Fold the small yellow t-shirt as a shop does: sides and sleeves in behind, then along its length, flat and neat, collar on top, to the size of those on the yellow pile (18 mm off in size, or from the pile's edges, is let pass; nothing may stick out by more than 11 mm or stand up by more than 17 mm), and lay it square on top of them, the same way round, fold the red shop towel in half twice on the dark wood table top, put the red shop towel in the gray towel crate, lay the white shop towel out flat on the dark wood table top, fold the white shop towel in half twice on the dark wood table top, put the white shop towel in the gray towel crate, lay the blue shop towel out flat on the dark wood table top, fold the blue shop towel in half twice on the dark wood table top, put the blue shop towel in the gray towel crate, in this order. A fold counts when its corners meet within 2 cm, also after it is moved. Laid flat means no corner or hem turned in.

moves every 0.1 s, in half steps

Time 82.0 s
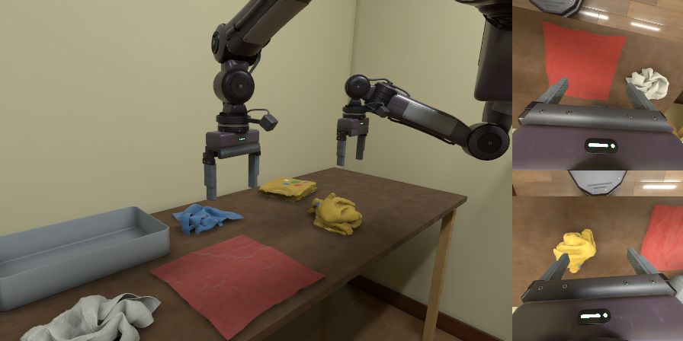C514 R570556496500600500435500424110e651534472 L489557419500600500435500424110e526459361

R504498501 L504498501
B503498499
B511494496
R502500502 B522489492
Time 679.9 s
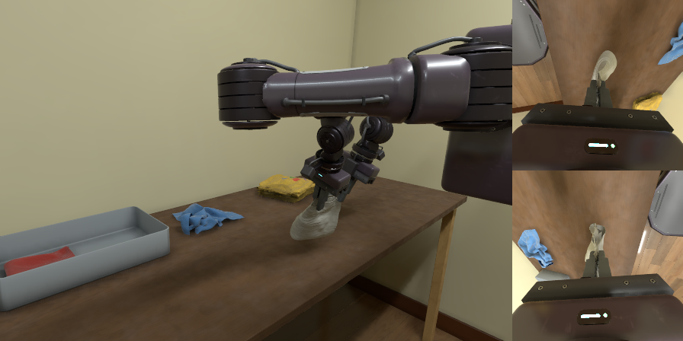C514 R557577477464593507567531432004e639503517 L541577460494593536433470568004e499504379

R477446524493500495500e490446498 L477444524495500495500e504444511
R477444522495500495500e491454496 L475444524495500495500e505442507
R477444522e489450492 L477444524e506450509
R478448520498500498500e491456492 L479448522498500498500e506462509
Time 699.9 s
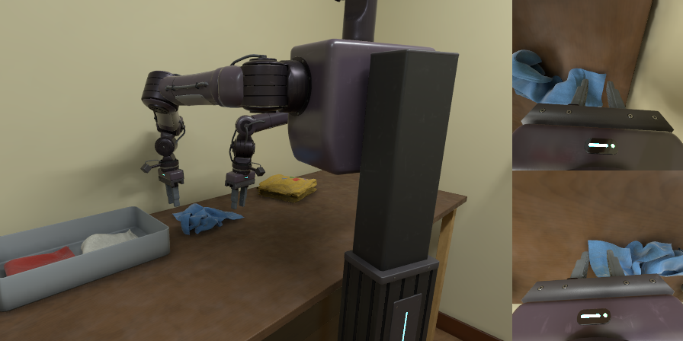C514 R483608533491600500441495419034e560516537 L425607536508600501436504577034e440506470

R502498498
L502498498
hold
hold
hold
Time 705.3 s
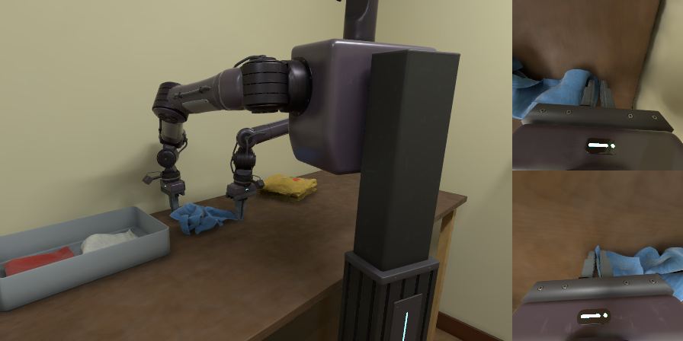C514 R484618534492600501435496424003e559522535 L426618538508600501440504580007e445513475

L503504496500500500495
hold
hold
L505506497
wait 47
R504502499
L505504497
R504500501
hold
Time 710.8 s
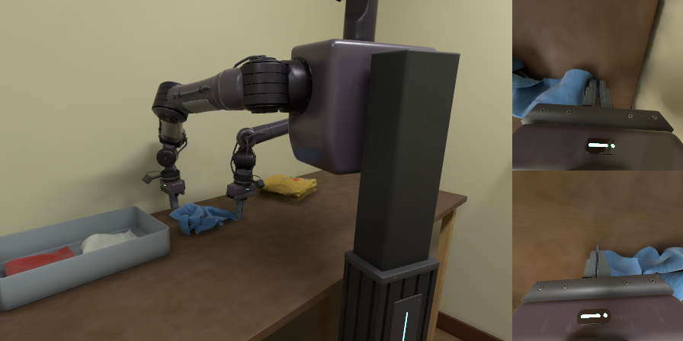C514 R485618534492600501435496424003e559522535 L425618538508600501440504580006e445513475

L505504497500500500490
hold
hold
hold
hold
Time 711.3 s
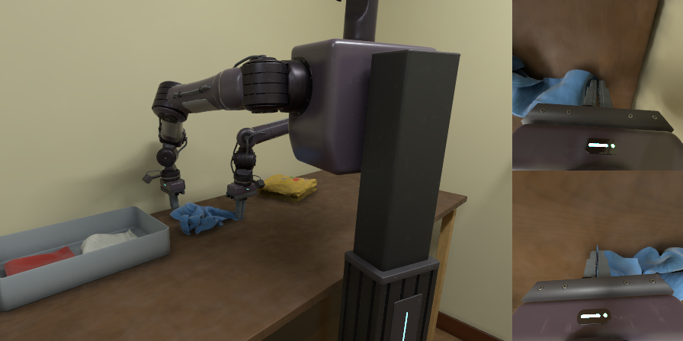C514 R485618534492600501435496424003e559522535 L426617538508600501439504579004e445513475

hold
L503508496
R502498498 L503506496
R502486498 L505494497
R502472500 L507478497
R502454500 L507458497
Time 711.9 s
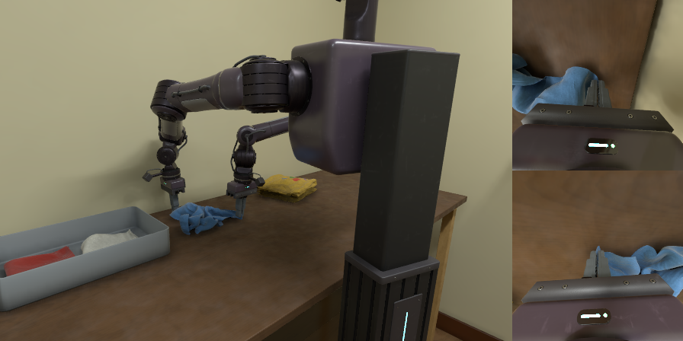C514 R485615534492600501435496424003e560521536 L426615538508600501440505580002e444511474

R502440498500498502500 L509442498500502500500
R505436497502490502500 L511436498502508498500
R508440500503480505500 L513440498503516496500
R509446504503472505500e513466517 L513446498503520494500
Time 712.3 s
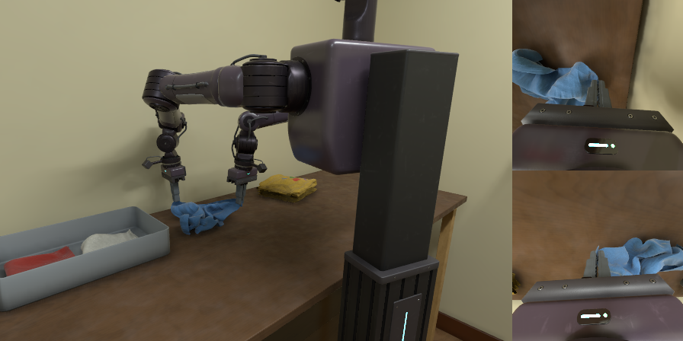C514 R485603534490599502441495419003e563515540 L427603538509600502445504583002e440504470

R511450508503468505500e521464518 L513450498503522494500
R515452509503468507500e524468521 L513452498503524494500
R518452510505468507500e532470523 L515454499503526493500
R522452512505466507500 L515454499505526493500
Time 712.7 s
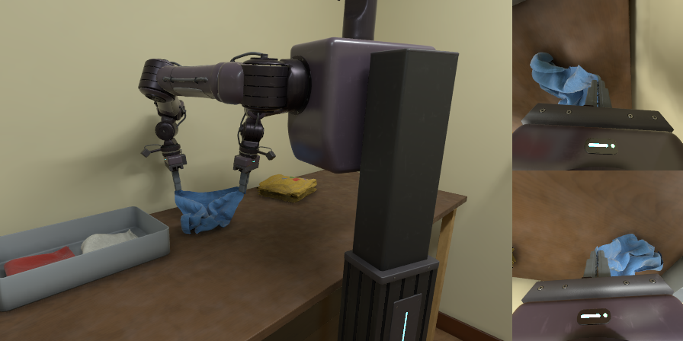C514 R487592536485599502463496407003e570507545 L429593538515599502461504592002e439498468

R524454515505466507500 L515454499505524495500
R526456515505466507500 L515454499503524494500
R526454515503466507500 L515454499503526493500
R525452517503468507500 L516454499503526493500
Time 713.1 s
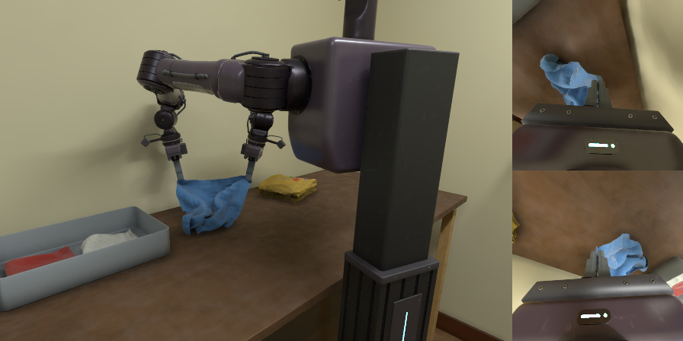C514 R492582540479598500488497401003e579501550 L432583538520598502479502598002e439493467

R523452519505468507500 L516454499505522495500
R523452517503472505500 L519452498503514494500e507468503
R523450519501478504500e531460506 L519448498503506494500e508462502
R523448519499484506500e532450504 L521446498501498494500e506470499
